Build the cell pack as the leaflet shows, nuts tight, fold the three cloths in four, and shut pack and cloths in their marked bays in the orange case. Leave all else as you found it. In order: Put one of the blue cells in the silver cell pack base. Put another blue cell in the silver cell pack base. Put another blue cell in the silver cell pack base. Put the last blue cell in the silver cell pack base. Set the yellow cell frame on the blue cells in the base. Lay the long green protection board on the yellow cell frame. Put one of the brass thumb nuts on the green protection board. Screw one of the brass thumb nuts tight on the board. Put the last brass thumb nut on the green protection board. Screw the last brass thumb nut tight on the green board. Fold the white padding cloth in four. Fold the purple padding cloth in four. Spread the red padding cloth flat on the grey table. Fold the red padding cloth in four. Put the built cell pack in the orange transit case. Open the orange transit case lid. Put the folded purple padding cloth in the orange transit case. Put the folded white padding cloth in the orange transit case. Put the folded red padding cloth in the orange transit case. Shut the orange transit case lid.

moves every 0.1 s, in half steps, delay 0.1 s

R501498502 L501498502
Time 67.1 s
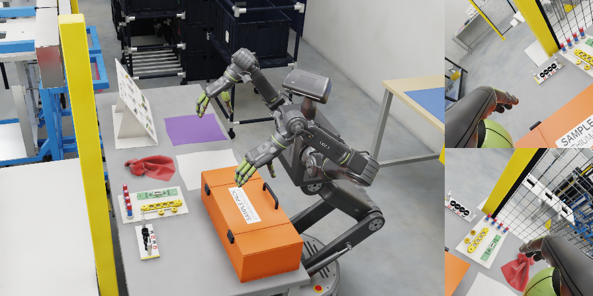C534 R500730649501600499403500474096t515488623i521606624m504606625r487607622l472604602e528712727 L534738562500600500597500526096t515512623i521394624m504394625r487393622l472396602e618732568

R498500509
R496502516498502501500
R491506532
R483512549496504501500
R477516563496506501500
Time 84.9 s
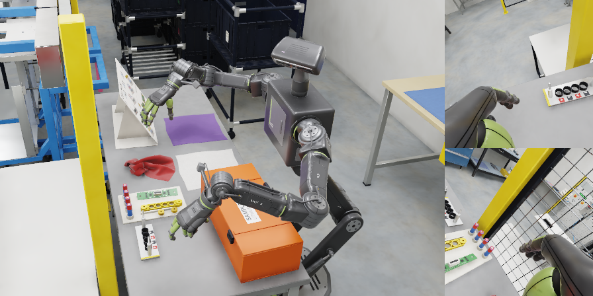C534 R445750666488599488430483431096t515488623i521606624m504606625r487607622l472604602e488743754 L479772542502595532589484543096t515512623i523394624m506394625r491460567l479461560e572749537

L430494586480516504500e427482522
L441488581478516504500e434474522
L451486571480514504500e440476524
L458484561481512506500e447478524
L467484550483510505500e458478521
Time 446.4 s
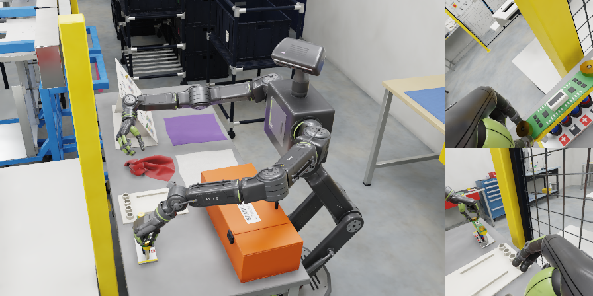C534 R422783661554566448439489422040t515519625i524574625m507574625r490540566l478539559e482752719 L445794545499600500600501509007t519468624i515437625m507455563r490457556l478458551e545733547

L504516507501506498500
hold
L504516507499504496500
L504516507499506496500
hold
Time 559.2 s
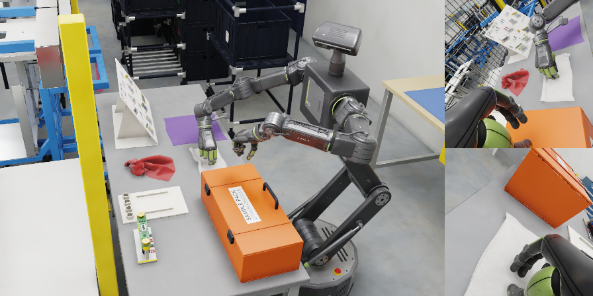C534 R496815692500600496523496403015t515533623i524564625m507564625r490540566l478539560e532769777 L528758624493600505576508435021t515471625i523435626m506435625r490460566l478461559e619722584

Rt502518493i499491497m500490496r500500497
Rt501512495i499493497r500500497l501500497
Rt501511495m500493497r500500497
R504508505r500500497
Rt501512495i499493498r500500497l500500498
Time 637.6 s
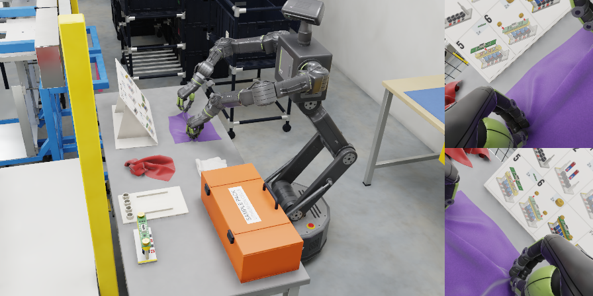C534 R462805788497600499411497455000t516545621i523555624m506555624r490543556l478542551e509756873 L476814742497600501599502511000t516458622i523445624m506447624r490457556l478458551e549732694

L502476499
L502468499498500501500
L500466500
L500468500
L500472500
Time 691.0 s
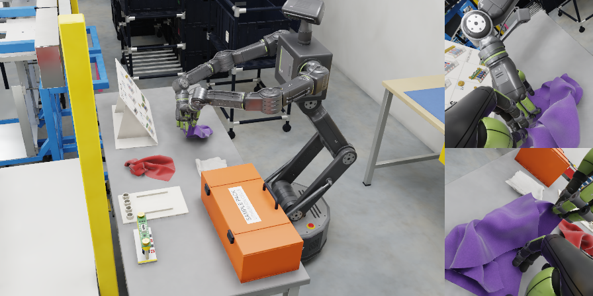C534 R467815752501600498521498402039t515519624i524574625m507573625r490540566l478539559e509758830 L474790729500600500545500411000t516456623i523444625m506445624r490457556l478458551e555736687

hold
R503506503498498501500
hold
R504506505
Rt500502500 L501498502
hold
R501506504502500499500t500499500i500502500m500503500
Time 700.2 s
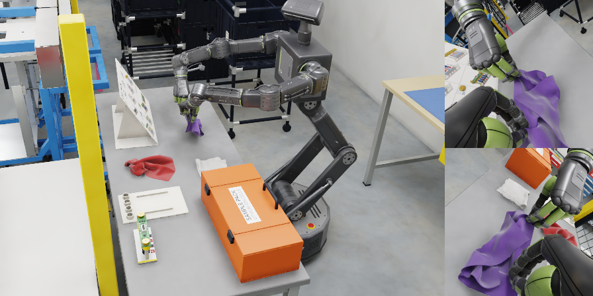C534 R463791768500600500515500401000t517547621i523554624m507553624r490543556l478542551e504747850 L473787734500600500545500411000t515455623i523444625m506445625r490457556l478458551e553733689

R501496504
hold
hold
hold
hold
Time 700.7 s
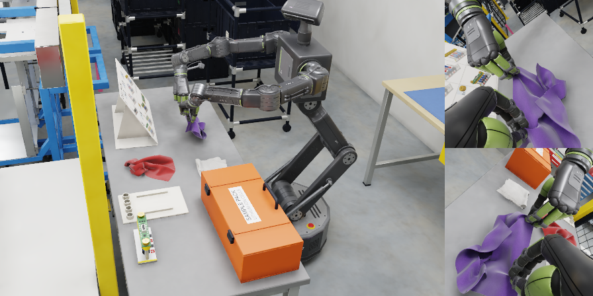C534 R463790769500600501515501401000t517547621i523554624m507553624r490543556l478542551e504747850 L473787734500600500545500411000t515455623i523444625m506445625r490457556l478458551e553734689

hold
hold
hold
hold
hold
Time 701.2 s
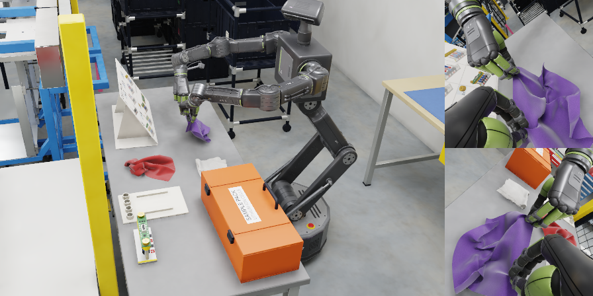C534 R463790769500600501515501401000t517547621i523554624m507553624r490543556l478542551e504747850 L473787734500600500545500411000t515455623i523444625m506445625r490457556l478458551e553734689

hold
hold
hold
hold
hold
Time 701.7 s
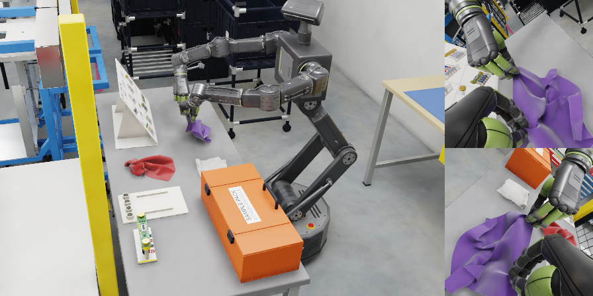C534 R463790769500600501515501401000t517547621i523554624m507553624r490543556l478542551e504747850 L473787734500600500545500411000t515455623i523444625m506445625r490457556l478458551e553734689

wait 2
R503488503 L501488504
R503476503 L500476506
R500460506 L497462509
R498448509 L495450512
R495444510498502501500 L493444512
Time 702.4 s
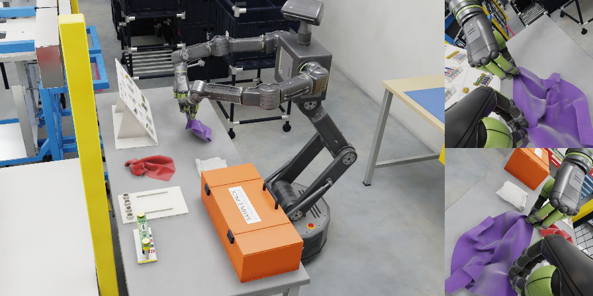C534 R463786770500600501515501401000t517547621i523554624m507553624r490543556l478542551e504744850 L473783734500600500546500411000t515455623i523444625m506445625r490457556l478458551e553732689

R493444511 L491444511e485474519
R493446511500500500500 L491446511e486470521
R493442511 L491444511
R493446511 L493446511
R493444511 L493444511
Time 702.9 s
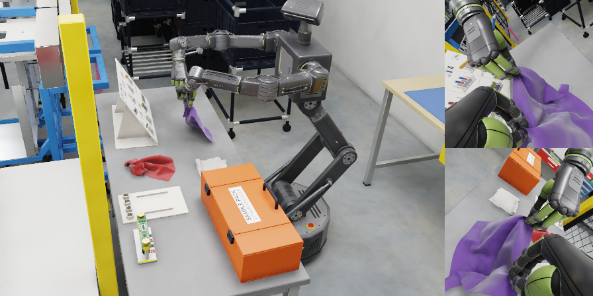C534 R460771772500600500515500401000t517547621i523554624m507553624r490543556l478542551e503737850 L470768737500600500545500411000t515455623i523444625m506445625r490457556l478458551e550724693

R495444510 L493446511
R493444511 L493444511
R493446511 L493446511
R495448510 L493448511
R496458507 L494458508
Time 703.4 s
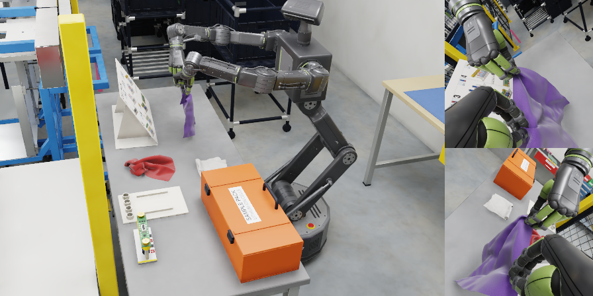C534 R457756775500600500515500401000t517547621i523554624m507553624r490543556l478542551e504729846 L467754740500600500545500411000t515455623i523444625m506445625r490457556l478458551e547718699

R497472505 L497474505e488486522
R501486504 L501486502500502500500e493488517
L502494501e495496510
Le495502506
hold
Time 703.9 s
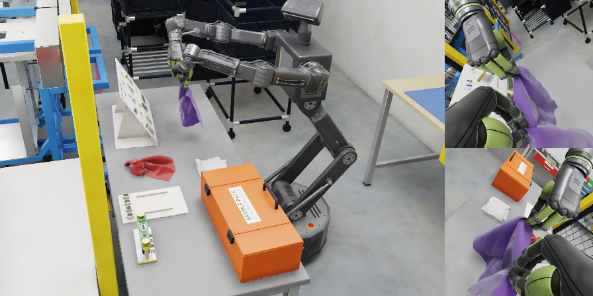C534 R456749776500600500515500401000t517547621i523554624m507553624r490543556l478542551e504725844 L466747741500600500545500411000t515455623i523444625m506445625r490457556l478458551e546715703

hold
R502498501
hold
hold
hold
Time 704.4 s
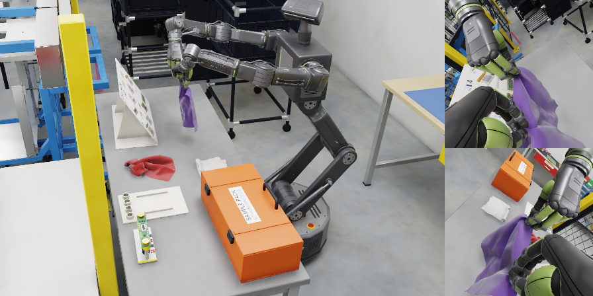C534 R456750776500600500515500401000t517547621i523554624m507553624r490543556l478542551e504725844 L466747741500600500545500411000t515455623i523444625m506445625r490457556l478458551e546715703

hold
hold
hold
hold
hold
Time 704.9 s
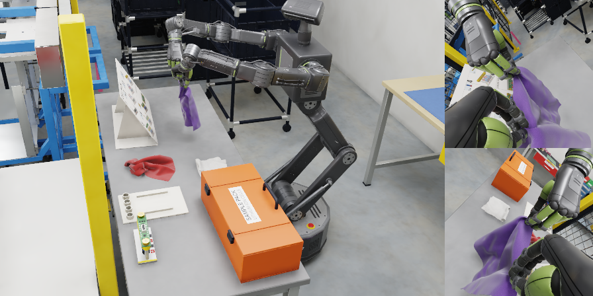C534 R456750775500600500515500401000t517547621i523554624m507553624r490543556l478542551e504725844 L466747741500600500545500411000t515455623i523444625m506445625r490457556l478458551e546715703

hold
hold
hold
hold
hold
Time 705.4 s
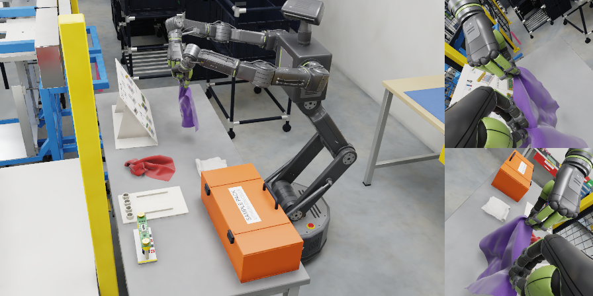C534 R456750775500600500515500401000t517547621i523554624m507553624r490543556l478542551e504725844 L466747741500600500545500411000t515455623i523444625m506445625r490457556l478458551e546715703

hold
hold
hold
hold
hold
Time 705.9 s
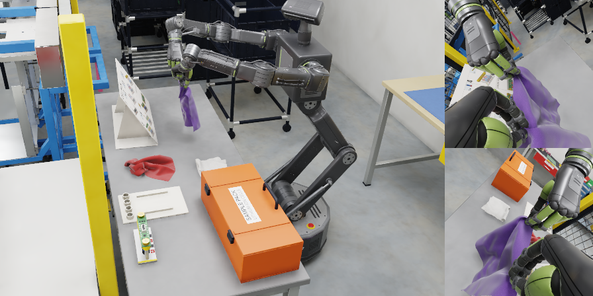C534 R456750775500600500515500401000t517547621i523554624m507553624r490543556l478542551e504725844 L466747741500600500545500411000t515455623i523444625m506445625r490457556l478458551e546715703

hold
hold
hold
hold
hold
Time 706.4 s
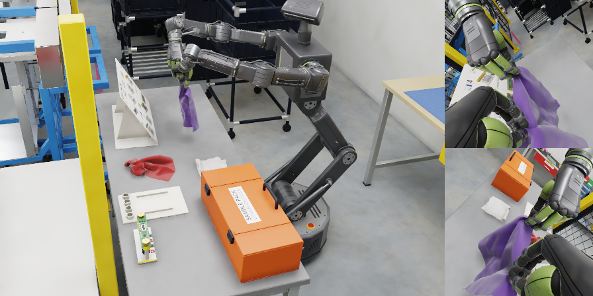C534 R456750775500600500515500401000t517547621i523554624m507553624r490543556l478542551e504725844 L466747741500600500545500411000t515455623i523444625m506445625r490457556l478458551e546715703

hold
hold
hold
hold
hold
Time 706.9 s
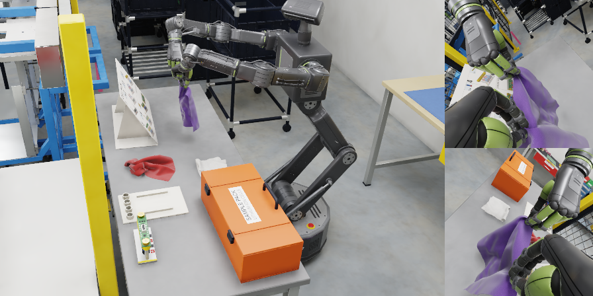C534 R456750775500600500515500401000t517547621i523554624m507553624r490543556l478542551e504725844 L466747741500600500545500411000t515455623i523444625m506445625r490457556l478458551e546715703

hold
hold
hold
hold
hold
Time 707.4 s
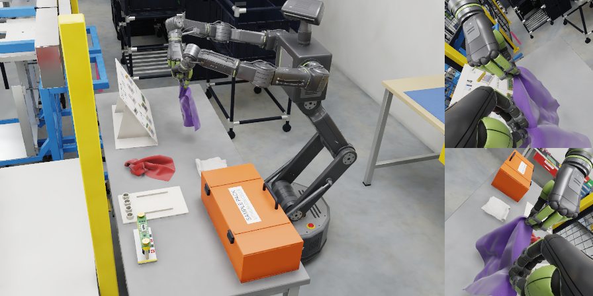C534 R456750775500600500515500401000t517547621i523554624m507553624r490543556l478542551e504725844 L466747741500600500545500411000t515455623i523444625m506445625r490457556l478458551e546715703

hold
hold
hold
hold
hold
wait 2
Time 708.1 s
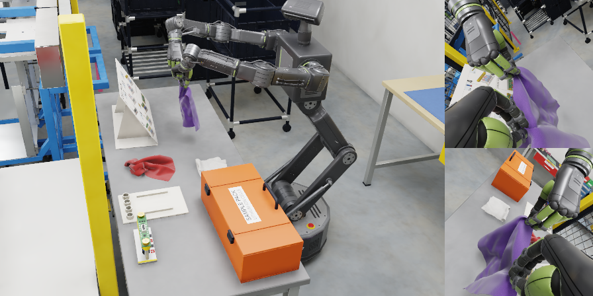C534 R456750775500600500515500401000t517547621i523554624m507553624r490543556l478542551e504725844 L466747741500600500545500411000t515455623i523444625m506445625r490457556l478458551e546715703

hold
hold
hold
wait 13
R505498503 L505498503
R507498504 L509498503 B502500500
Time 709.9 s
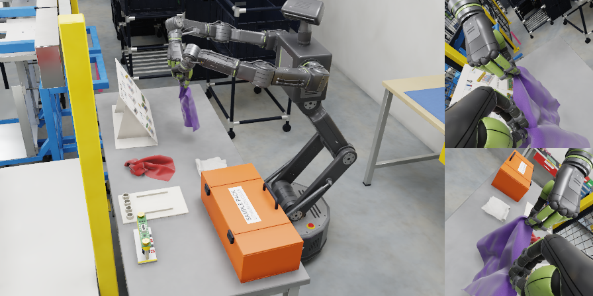C534 R456750775500600500515500401000t517547621i523554624m507553624r490543556l478542551e504725844 L466747741500600500545500411000t515455623i523444625m506445625r490457556l478458551e546715703

R512498505 L513498502 B505500500
R516500506 L516498504 B508500500
R518500505e501500523 L516498506 B509500500
R523498506 L521498506 B511500500
R530496508 L528496508 B513500500
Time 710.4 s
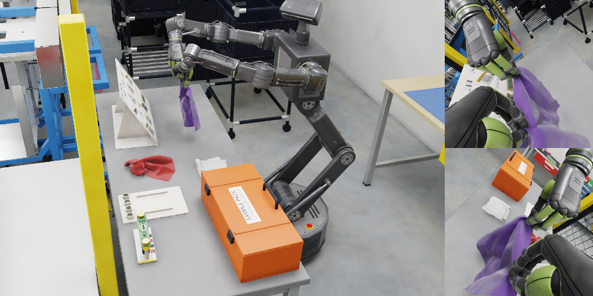C534 R456750776500600501515501401000t517547621i523554624m507553624r490543556l478542551e501725847 L466747741500600500545500411000t515455623i523444625m506445625r490457556l478458551e545715699

R530498510 L532494509 B514500500
R530498510 L532498509 B514500501
R532498509 L531498507 B515500501
R532498509 L530496508 B515500500
R530498508 L530496510 B515500500
